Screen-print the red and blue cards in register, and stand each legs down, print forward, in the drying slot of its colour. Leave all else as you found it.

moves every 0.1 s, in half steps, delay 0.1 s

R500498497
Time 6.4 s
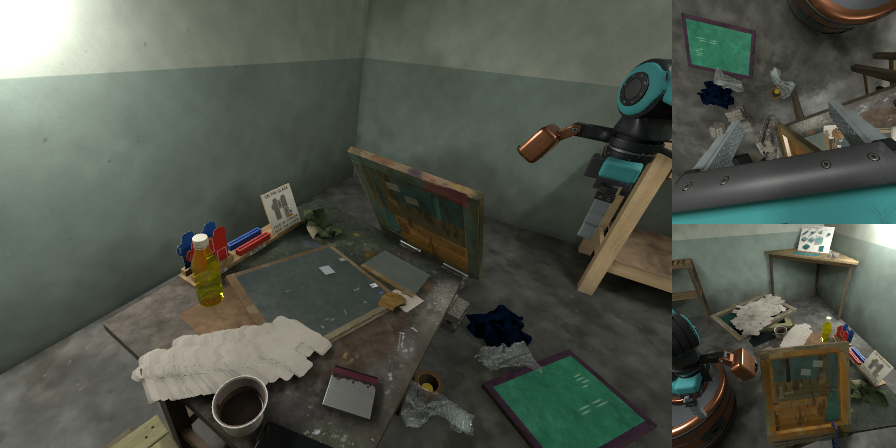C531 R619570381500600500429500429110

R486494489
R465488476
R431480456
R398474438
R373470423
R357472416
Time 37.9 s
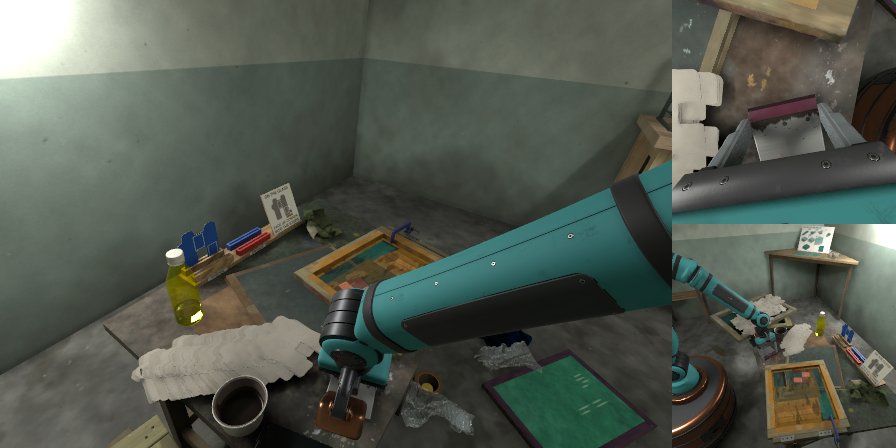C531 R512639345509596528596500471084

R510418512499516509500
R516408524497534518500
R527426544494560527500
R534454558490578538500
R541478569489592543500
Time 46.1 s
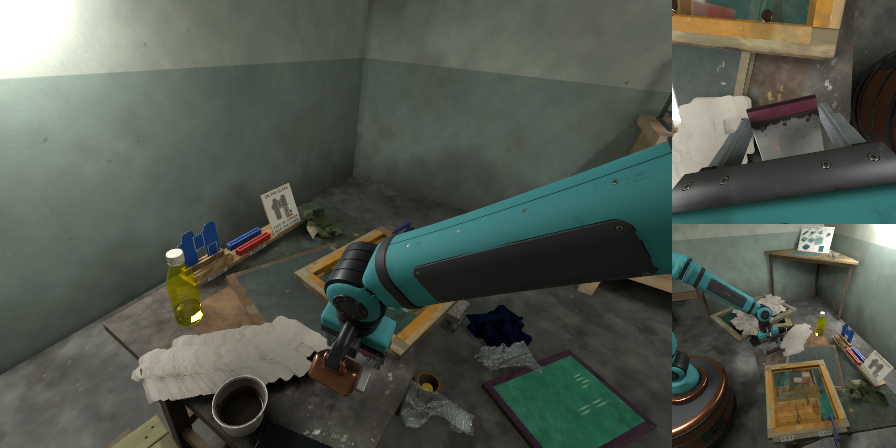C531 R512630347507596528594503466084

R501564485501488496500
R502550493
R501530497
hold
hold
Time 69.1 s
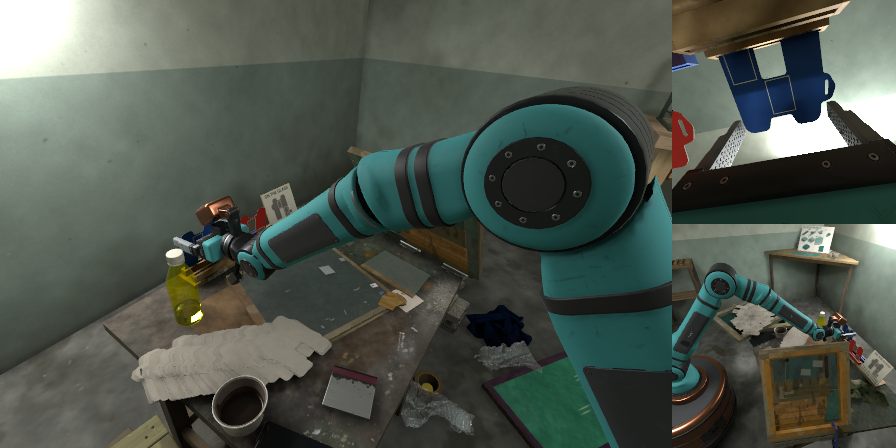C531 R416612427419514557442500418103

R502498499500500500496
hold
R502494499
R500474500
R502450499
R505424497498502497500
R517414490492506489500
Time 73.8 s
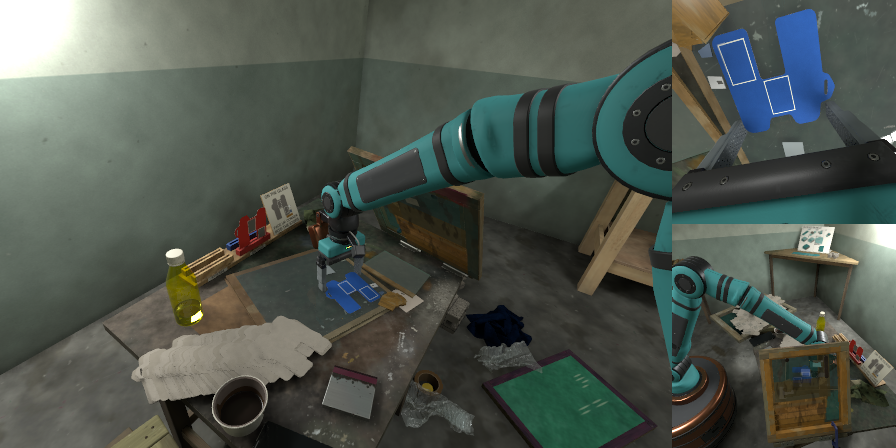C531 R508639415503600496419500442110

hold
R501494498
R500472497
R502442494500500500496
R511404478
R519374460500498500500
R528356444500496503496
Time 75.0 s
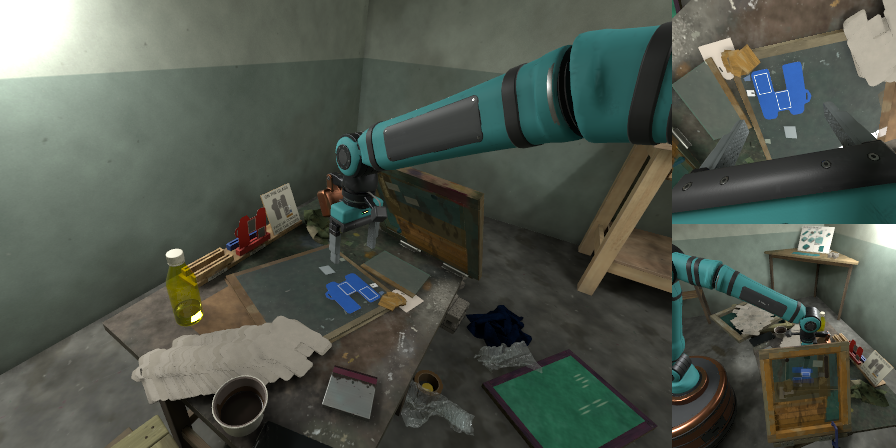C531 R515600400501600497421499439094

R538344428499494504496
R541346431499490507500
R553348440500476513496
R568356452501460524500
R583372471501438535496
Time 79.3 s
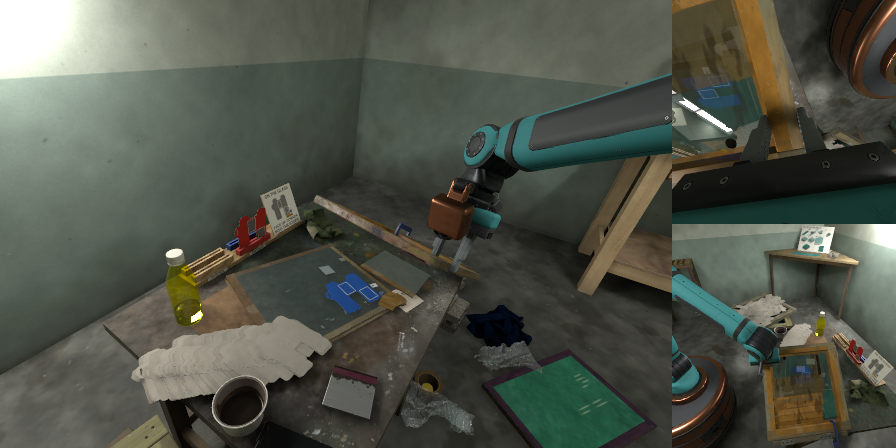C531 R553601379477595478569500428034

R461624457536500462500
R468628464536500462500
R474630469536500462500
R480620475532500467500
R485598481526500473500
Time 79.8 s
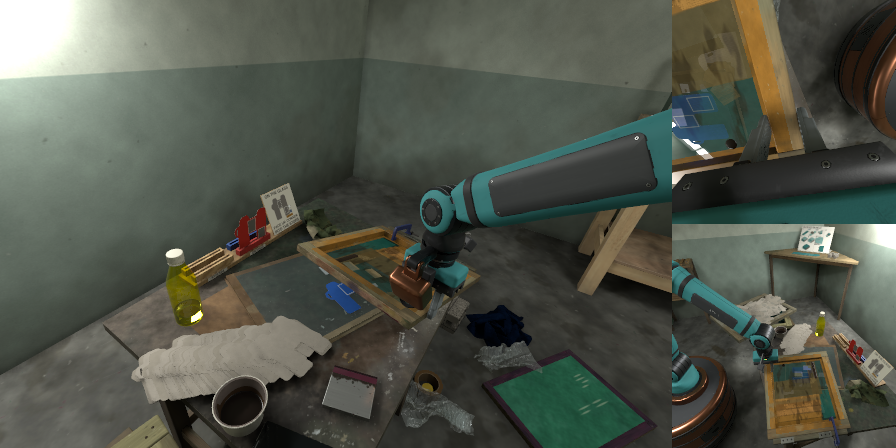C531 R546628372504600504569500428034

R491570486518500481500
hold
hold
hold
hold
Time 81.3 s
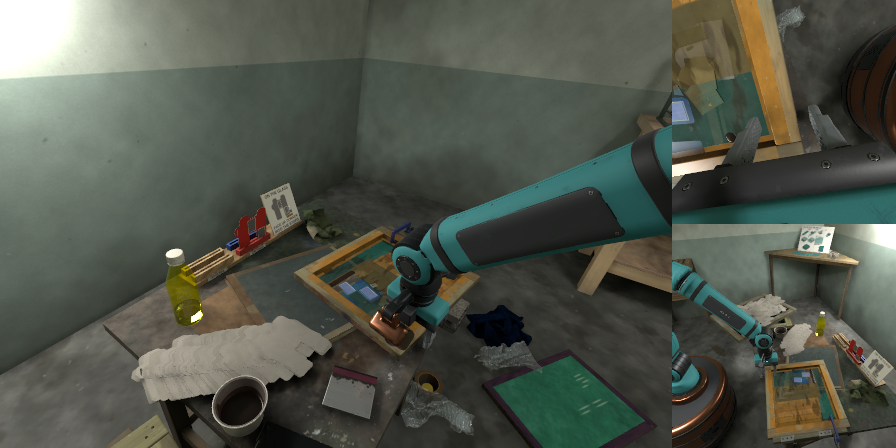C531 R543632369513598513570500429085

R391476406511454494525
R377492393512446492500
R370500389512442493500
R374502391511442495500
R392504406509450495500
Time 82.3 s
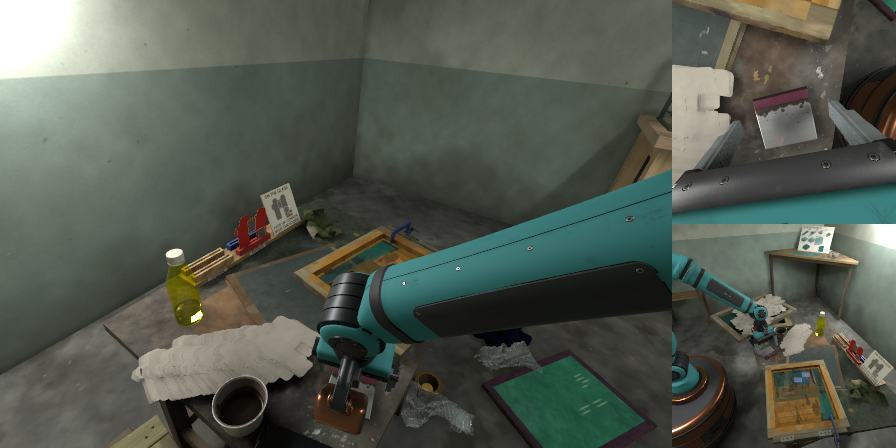C531 R511630342509595529596500471110

hold
hold
R502520508
R504540513
R506554519
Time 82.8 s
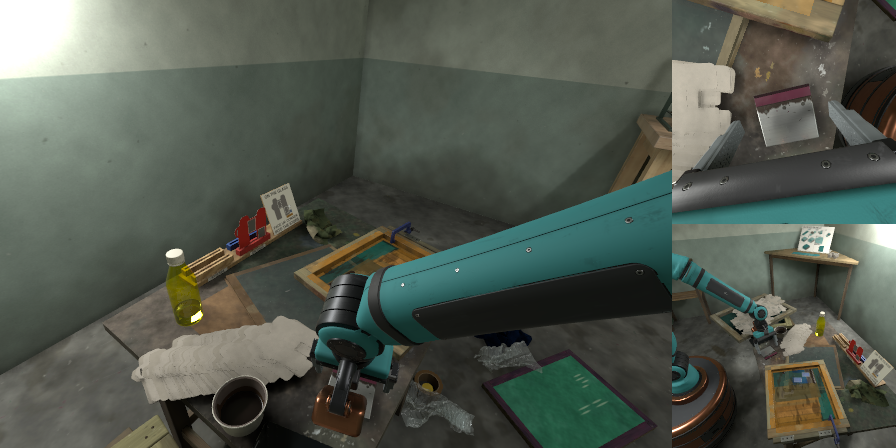C531 R511632342508596528596500471110

R507554517
R505538511
hold
hold
hold
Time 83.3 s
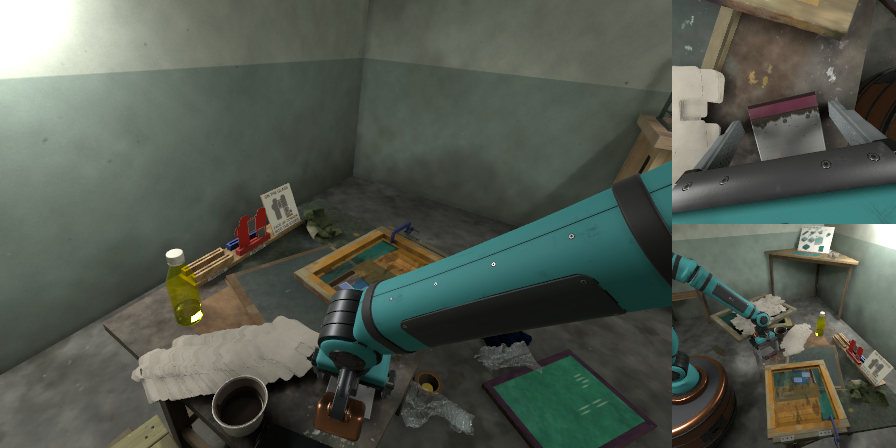C531 R511639345508596528596500471110

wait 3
R502498501
hold
hold
R502498499500498500460
R502498499500498500460
R502498499500500500460
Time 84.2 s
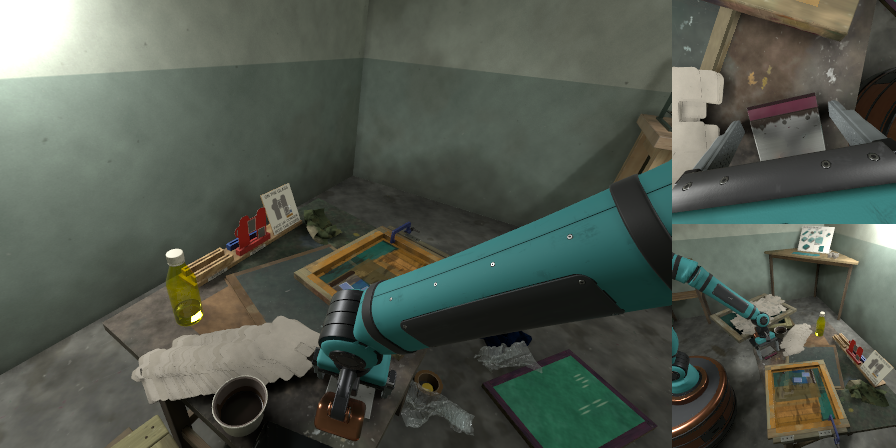C531 R512640345508596528596500471089

R502498499500500500460
R500498500500500500490
R500498500500500500490
R500484500500500500490
R502460499
R501432510499508504500
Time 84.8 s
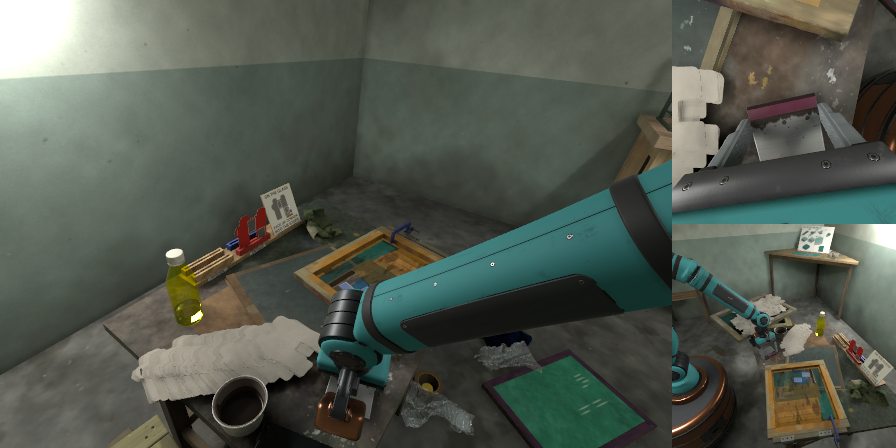C531 R512639345509596528596500471084

R499410532498524513500
R494414564494548523500
R492438595492570532500
R487466619490588540500
R487484633490596546500
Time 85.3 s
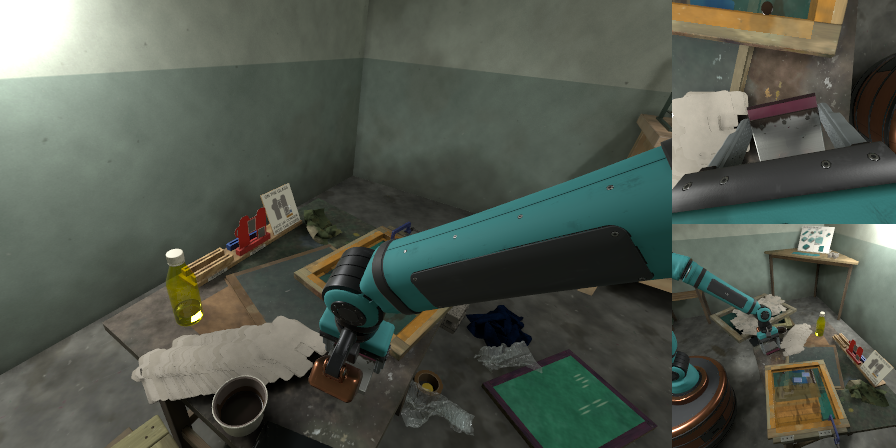C531 R510626356503597523583511445084

R486492637491600547500
R486494641492602548500
R485494640491602548500
R485494642491602548500
R487494643490602548500
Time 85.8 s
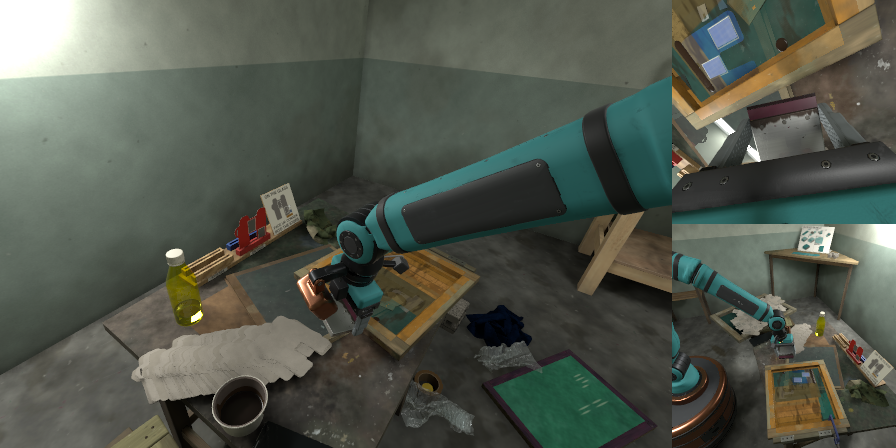C531 R508625379489597519533522408084

R486494646490602549500
R485494645490602547500
R486492646491602548500
R487496644491600546500
R489506640491598545500
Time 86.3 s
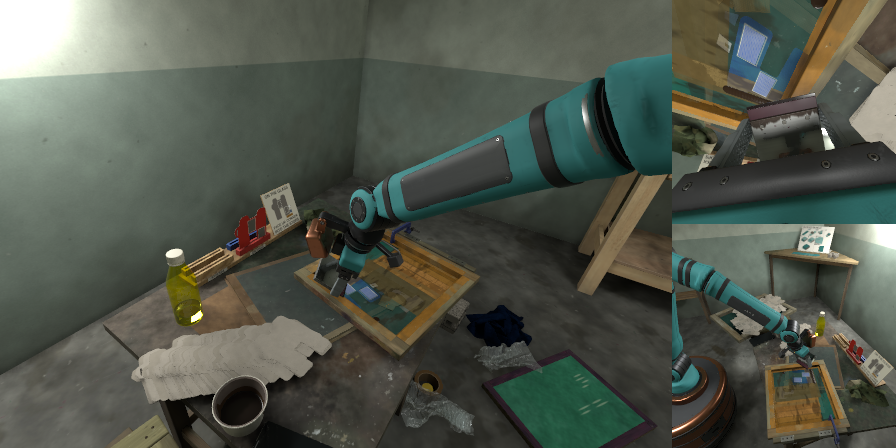C531 R505624406473593525464514408084

R488522616494580538500
R491540579497554525500
R493542542
R495532515
hold
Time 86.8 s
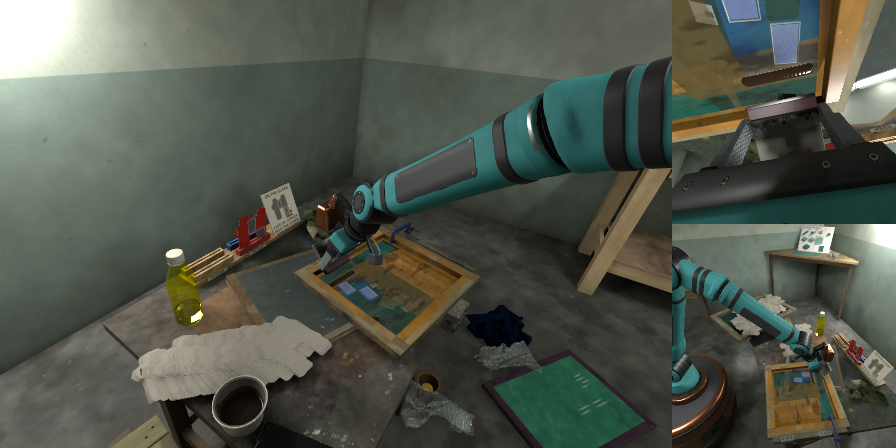C531 R503630424468589533428500430084

hold
hold
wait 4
R497496497
hold
hold
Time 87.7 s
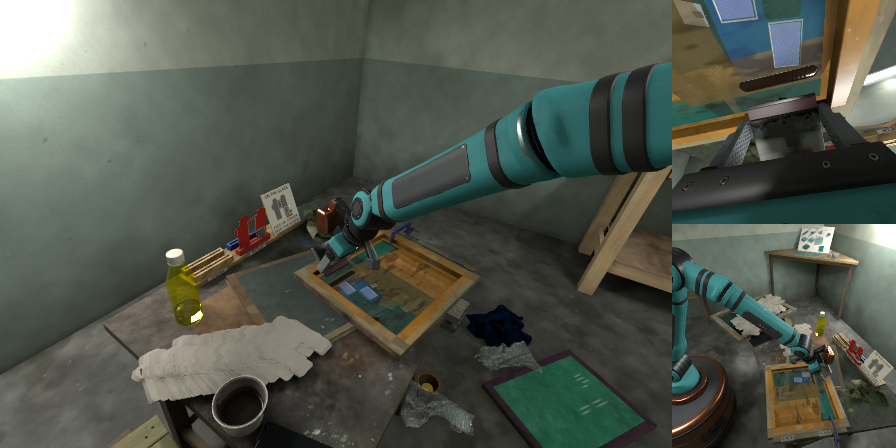C531 R503631424468588534428500431084

R500496497
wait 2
R500504497
R500510497
R500518497
R500518497
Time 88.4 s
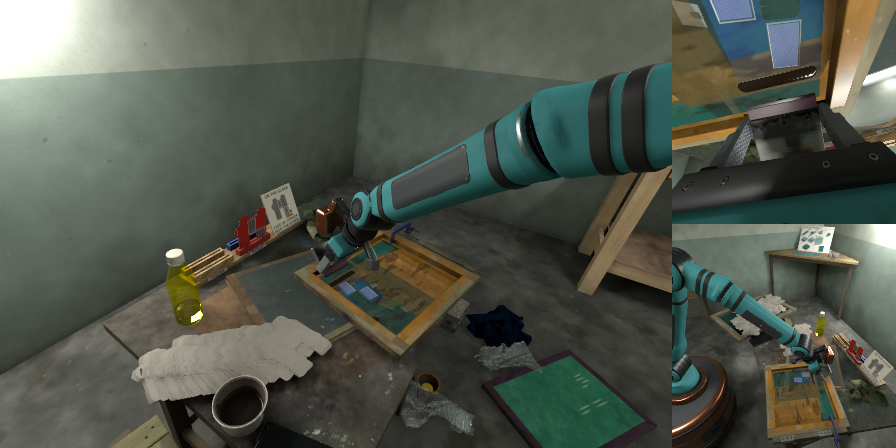C531 R503632424468588534428500431084

R500514497
R501506496
R512504484
R525504471
R536504460
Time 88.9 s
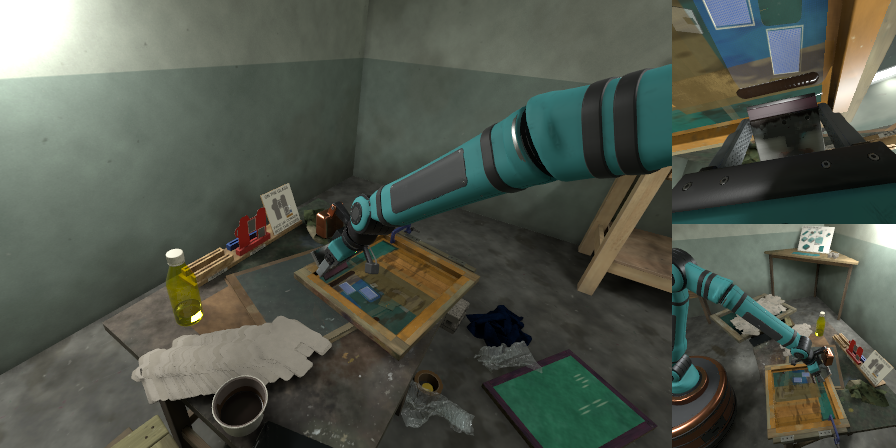C531 R504634423468588534428500431084

R543504452
R546504449
R550504448
R550504448
R551504446
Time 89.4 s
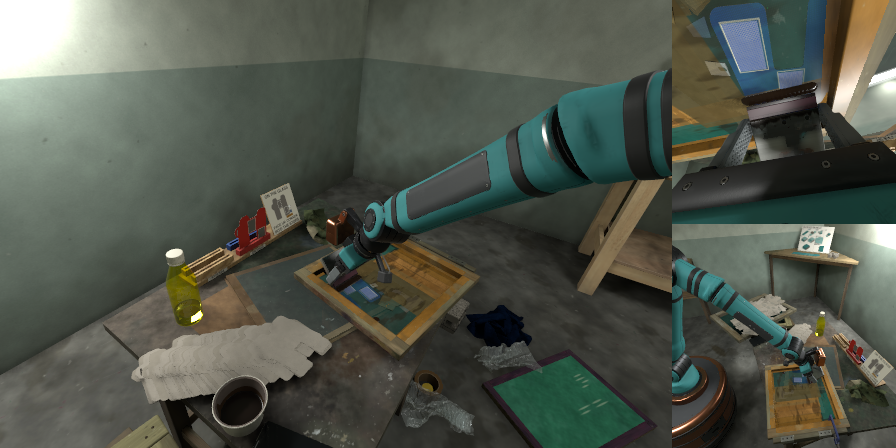C531 R511634415467588534428500431084

R550504448
R548504447
R548504447
R548504447
R546504449
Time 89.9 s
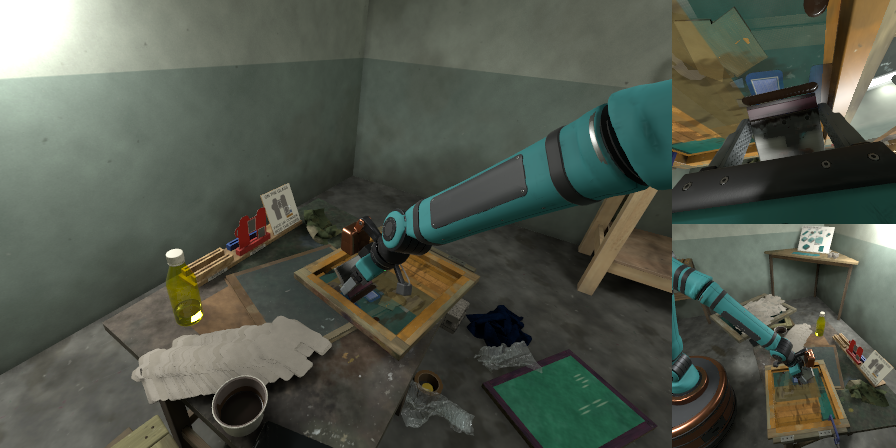C531 R520634405467588534428500431084

R543506455
R532506467
hold
hold
hold
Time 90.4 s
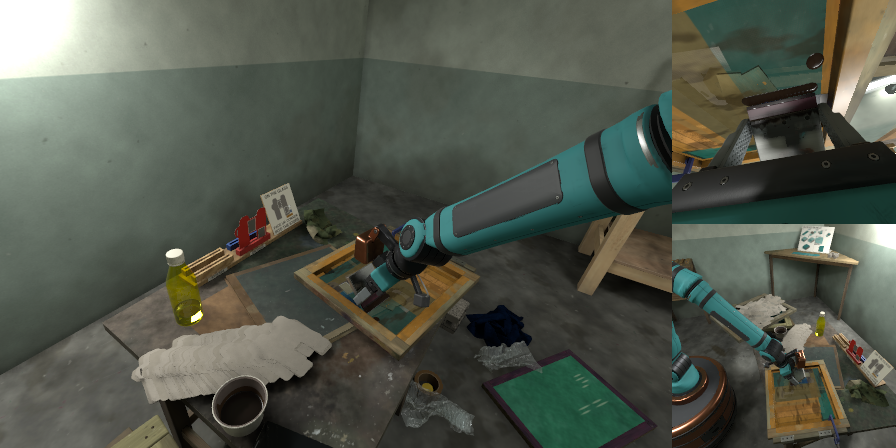C531 R525634400467588534428500431084

hold
R503478497
R501452493500496497500
R494434472503476489500
R488430446505452477500
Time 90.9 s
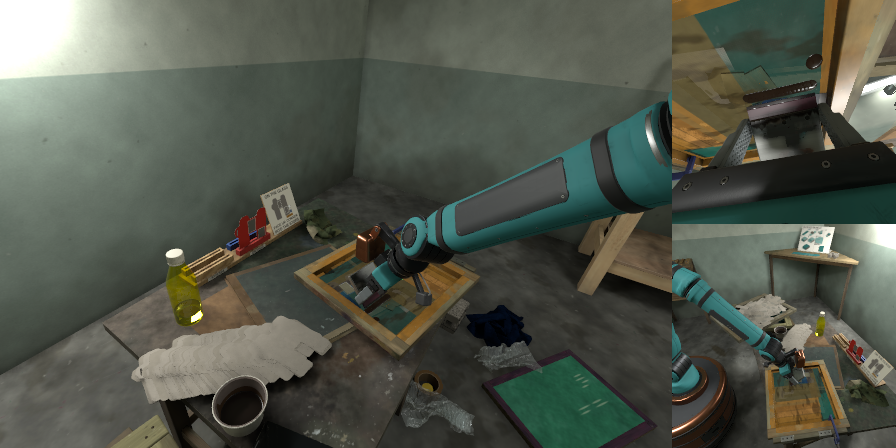C531 R525628398468589533431502427084

R480450421509426466500
R476472406510410460500
R475488397510402453500
R474496395511398453500
R476500394511398451500
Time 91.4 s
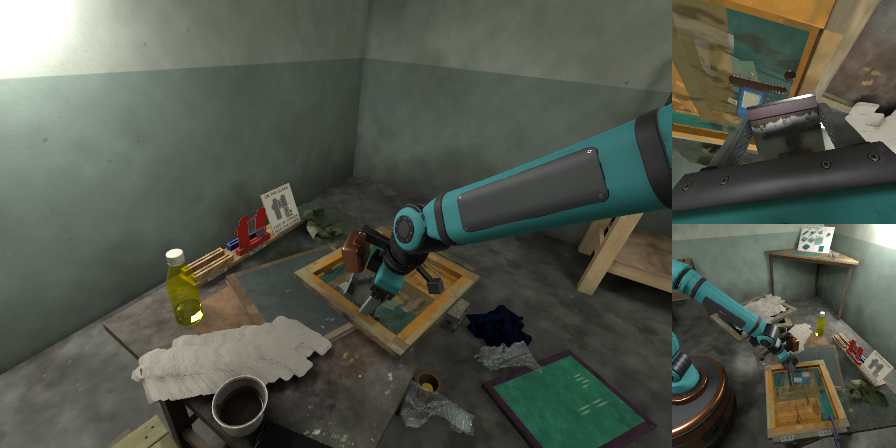C531 R521624381477595523485520403084

R475500395509396453500
R477500396510396451500
R476500398511396453500
R476500399510396451500
R476500399510396450500
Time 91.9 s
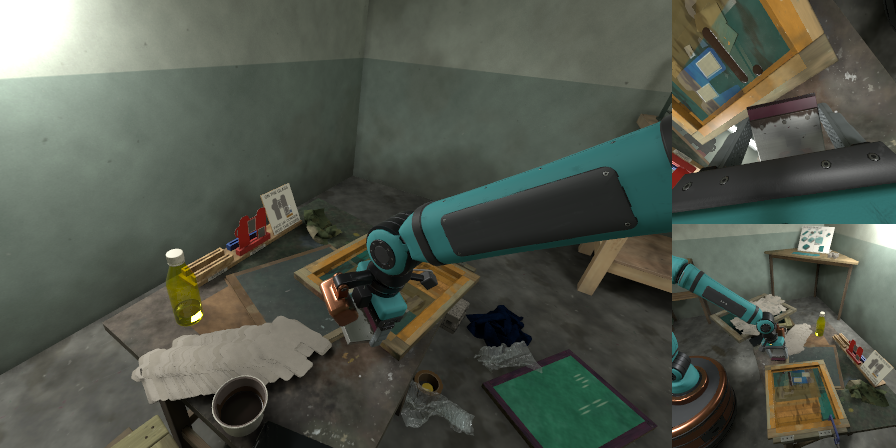C531 R516625363493598521554521418084

R476498400511398451500
R476502403511400453500
R478524415509410458500
R483550430507426465500
R490572453503450477500
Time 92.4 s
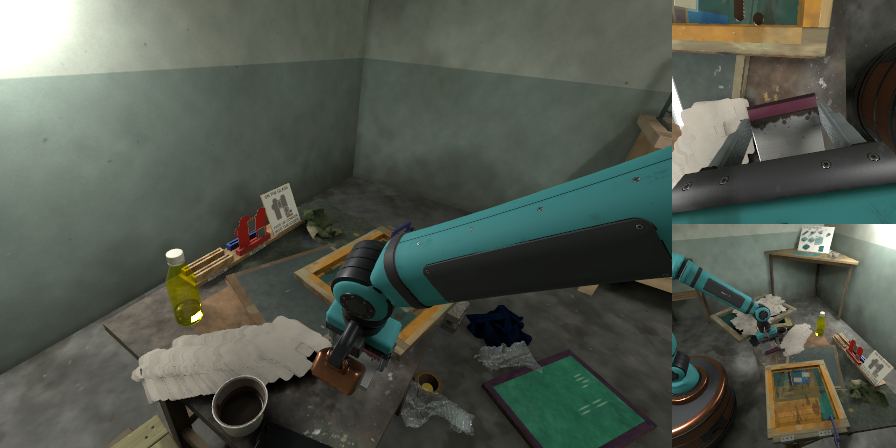C531 R512629347507596527593503464084

R495576474
R498564488
R501550496
R499530498500500500500
hold
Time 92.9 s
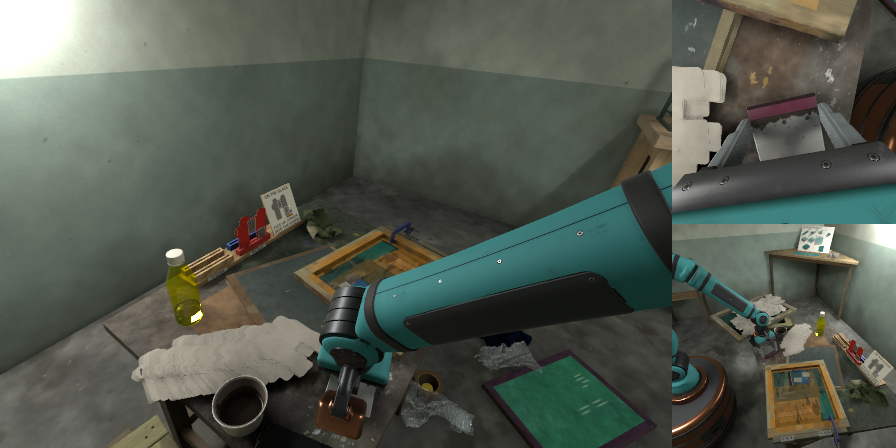C531 R512640345508596528596500471084

hold
hold
hold
R502502499500500500515
hold
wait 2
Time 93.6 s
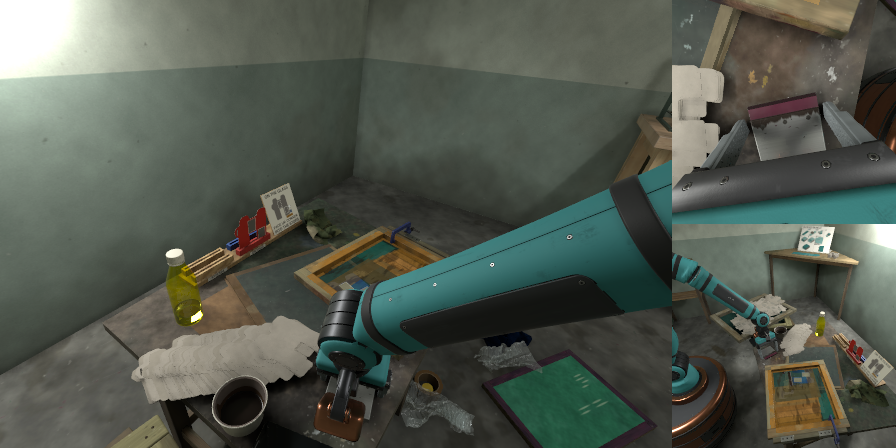C531 R511640344508596528596500471099

R501488496
R499464490
R516442499499508502463
R550434527497524503500
R585442560494540506500
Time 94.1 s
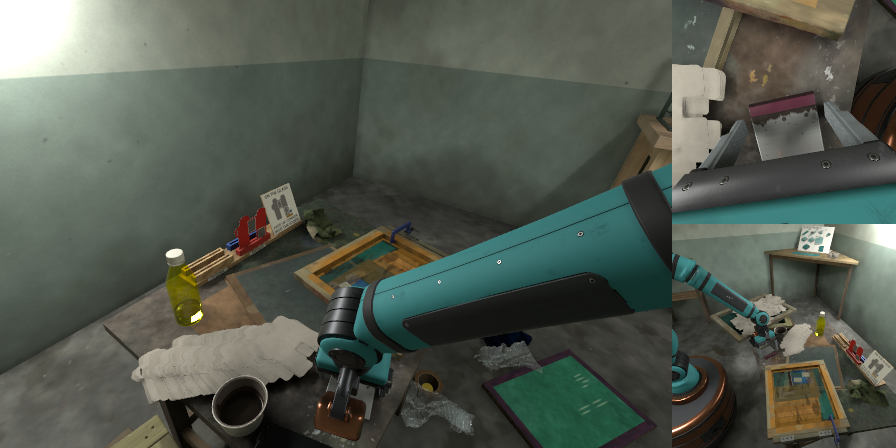C531 R512635344509596528595500470083

R611458587489550506500
R623470600488556507500
R630478607487558506500
R623494601490554506500
R607514589492546506500
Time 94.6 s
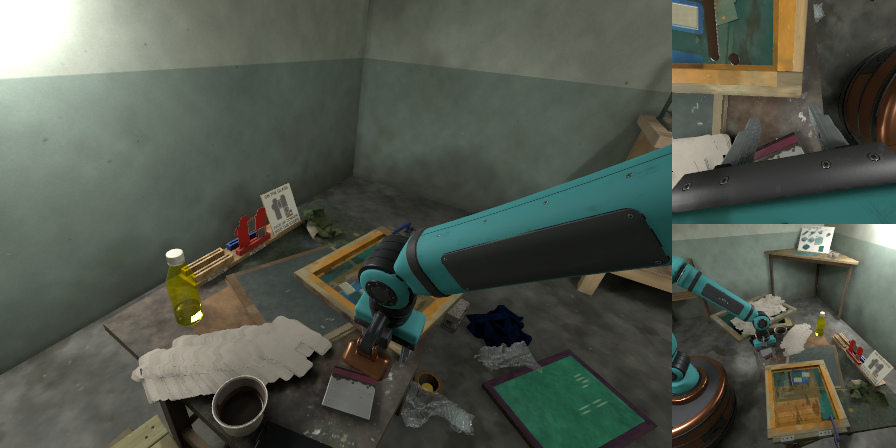C531 R534628362512598516579501439062

R581536566494534502500
R555552542
R531550523
R514536508500504500500
hold
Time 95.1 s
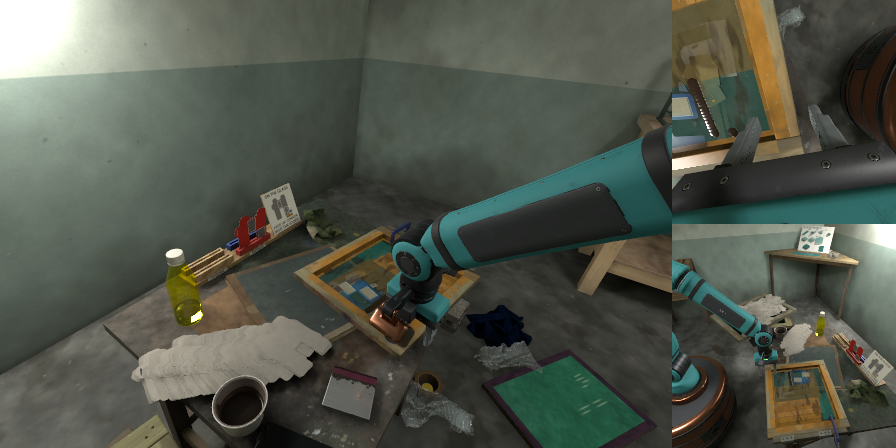C531 R545635371513599512569500428062

hold
hold
hold
R500498500500500500460
hold
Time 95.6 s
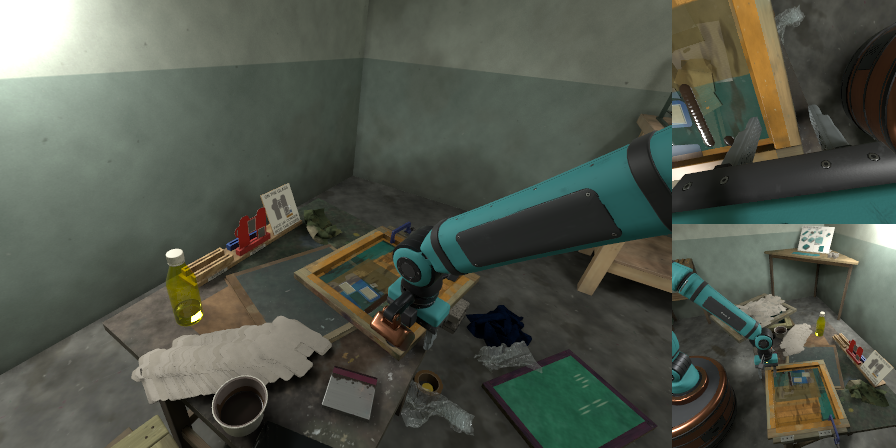C531 R545637371512599512569500427061

hold
hold
R503494497
R504476498494500506500
R507450501488500513500
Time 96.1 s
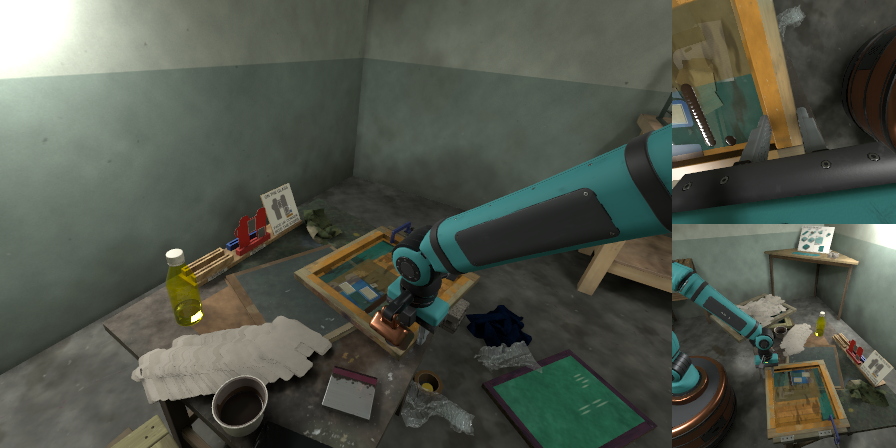C531 R545636371512599511569500428034

R511416505478500523500
R517390511472500529500
R524374518468500533500
R530368523465500536500
R537368530464500538500
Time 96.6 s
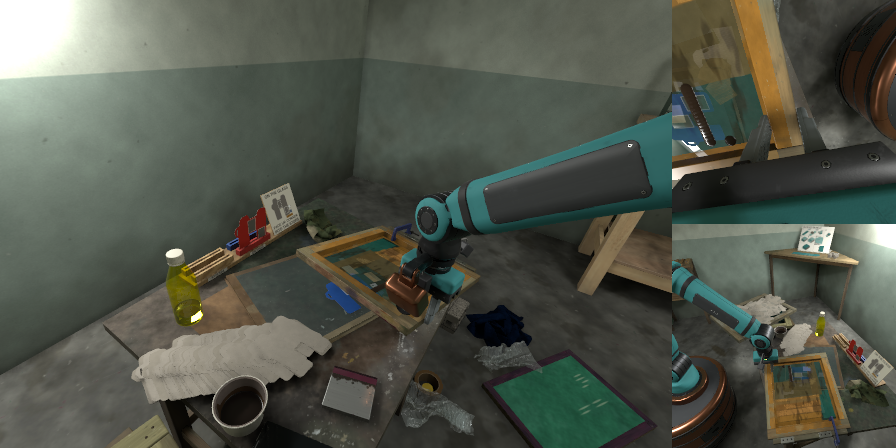C531 R548616374491599491569500428034

R543370536464500538500
R550374543464500538500
R556378548464500538500
R563384552464500538500
R569390558464500538500
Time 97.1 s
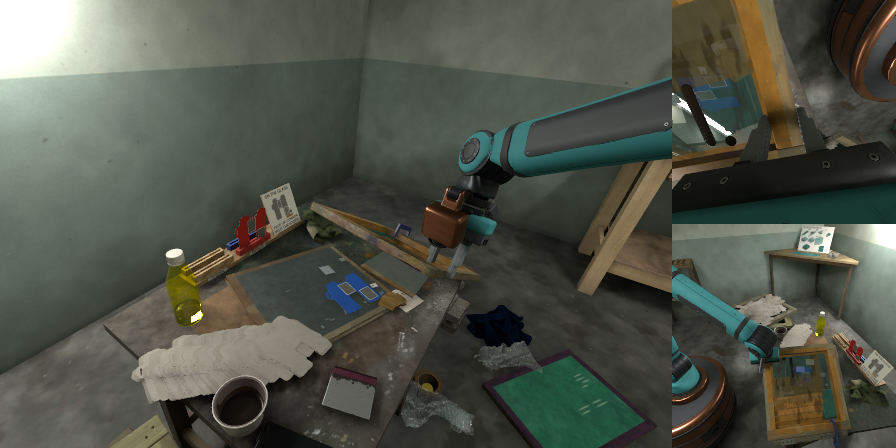C531 R556593382467589468569500428034

R574398562464500538500
R575406563465500536500
R568424556471500530500
R556444545478500523500
R537466527486500514500
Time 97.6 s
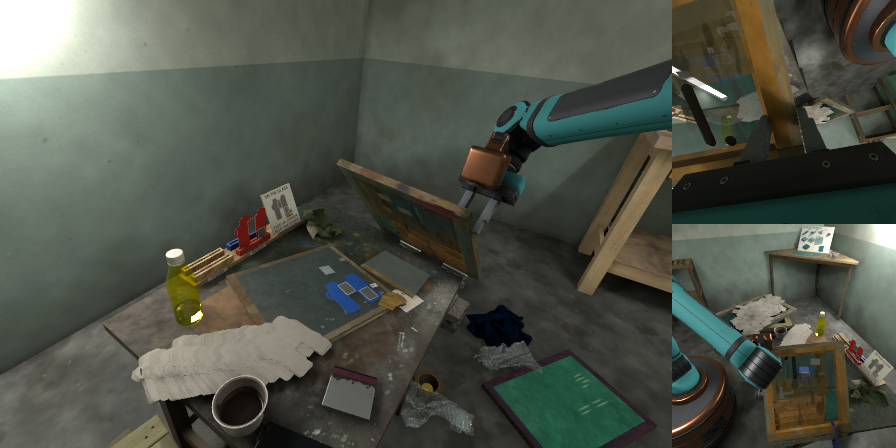C531 R567578392450572453569500428034

R522482512
R511492503
hold
hold
hold
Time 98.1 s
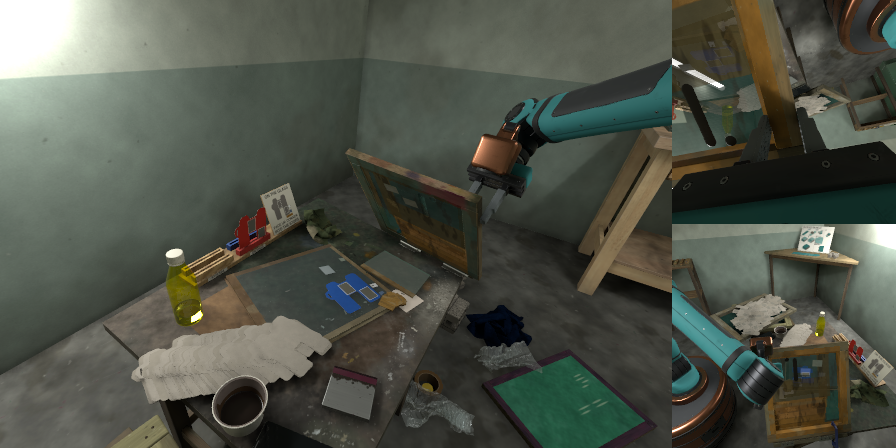C531 R570576395447569450569500427034

R504500496501500499528
hold
hold
hold
R500494500
R513478510
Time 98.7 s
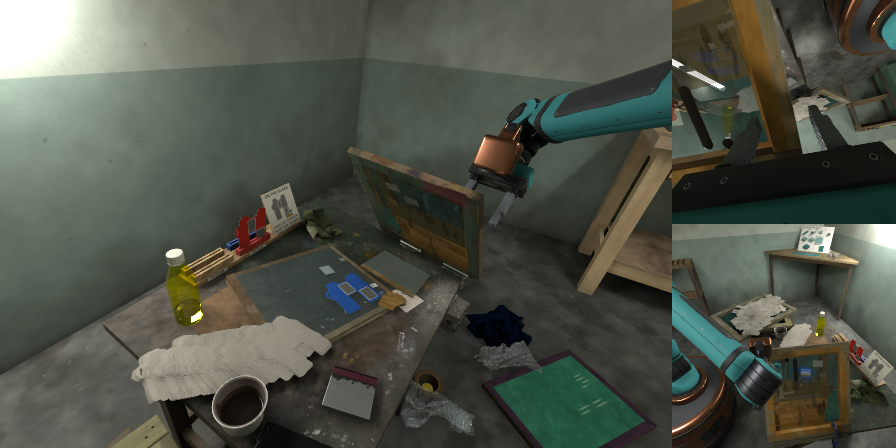C531 R570576394448569451569500427062

R522456521500502500500
R515420519500508494500
R493388510500520489500
R459368492499534480500
R431368476497548473460
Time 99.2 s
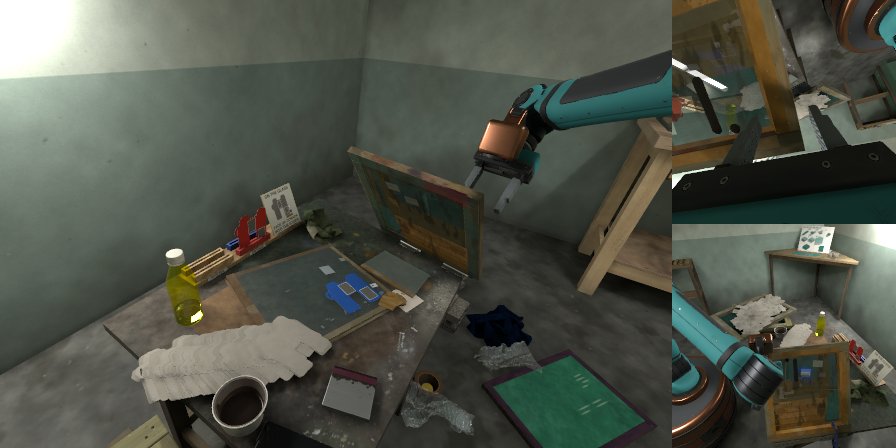C531 R572565398448571453565498424062

R406402467496566463460
R391442466496582455460
R386486468496594449464
R386514469496600447500
R389532472498602447500
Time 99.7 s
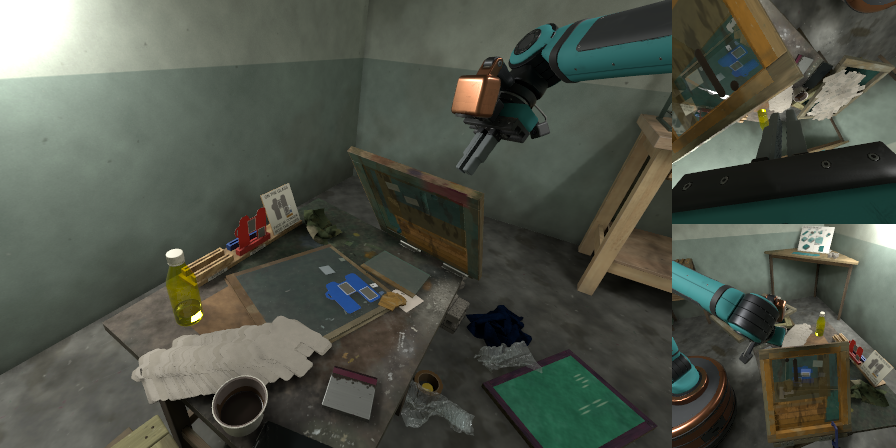C531 R552552392453585477516482403000

R393540472499602445500
R395548474497602444500
R394554475497602444500
R394576483498596449500
R395598493499588452500
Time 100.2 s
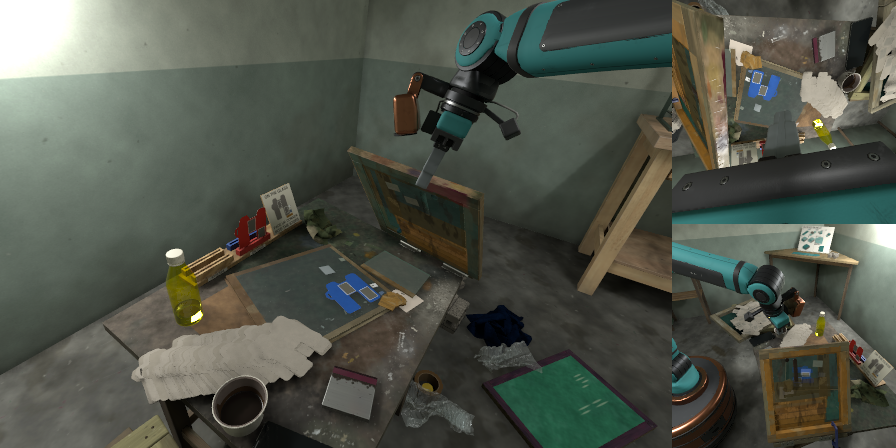C531 R532562388479598496448486415000

R407620510500568462500
R421638526500548474500
R437648538502530484500
R447654546
R452656551501510496500
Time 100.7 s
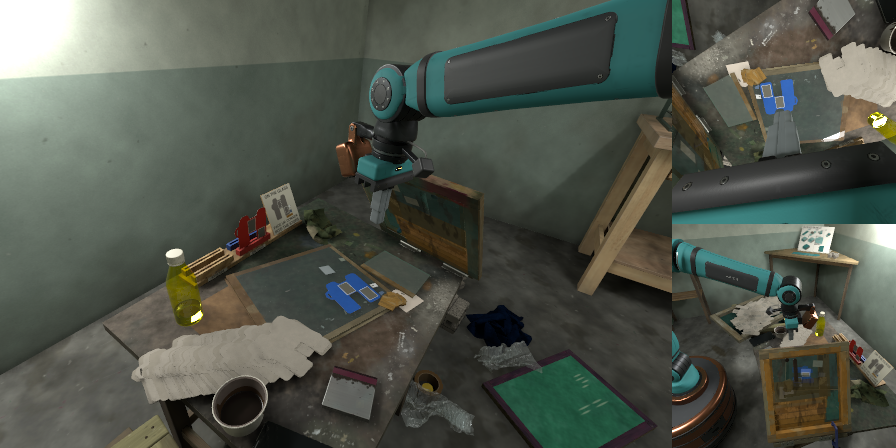C531 R519583391496600500423497436000

R454658553500506497500
R455658553500506497500
R455658554
R455656551501504498500
R457650550501504498500
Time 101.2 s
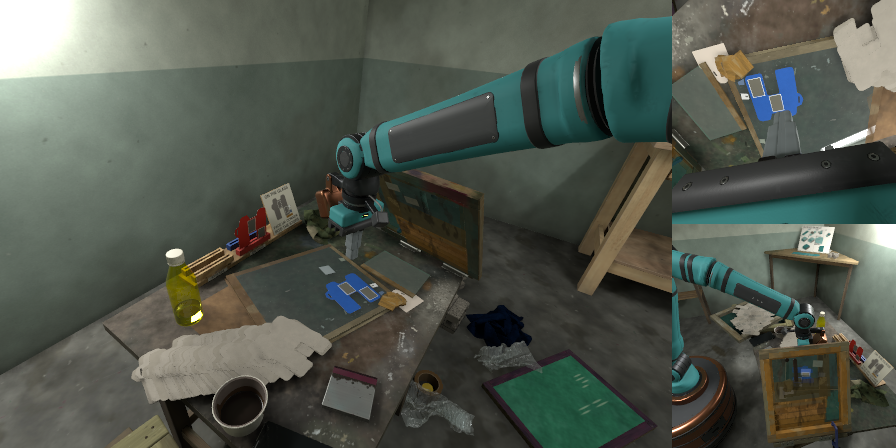C531 R510613401499600500420499440000

R463628542501504498500
R473598532501504498500
R483560520
R491530509
hold
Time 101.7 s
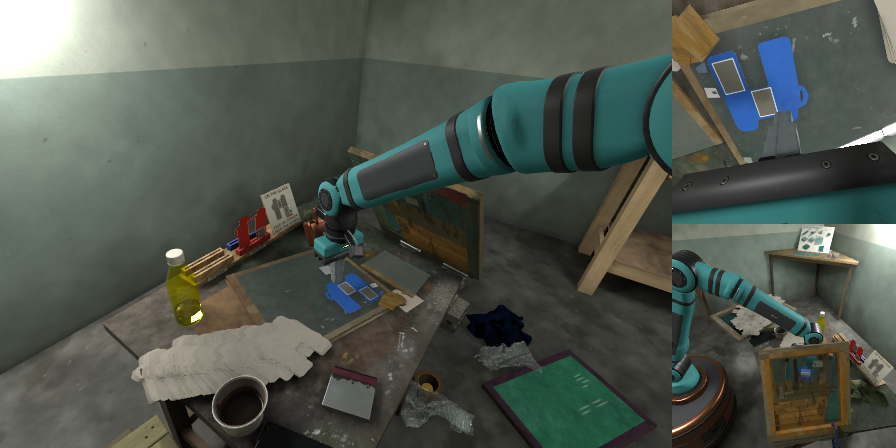C531 R504634409500600500419500442000

hold
hold
hold
R500510497
R500520497
